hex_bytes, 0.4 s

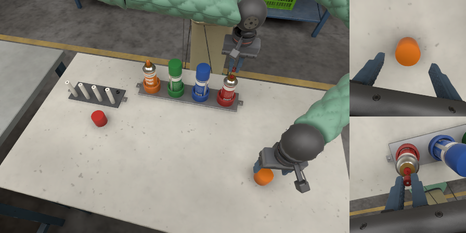R 199 567 554, 0 100 0, -97 0 24, 13. L 285 674 214, 0 100 0, -100 0 9, 78. Base. Camera 764, -2 85 53, 100 3 0

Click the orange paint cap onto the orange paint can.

80680B840800800800FF28027FF87A8008008004A5800800800
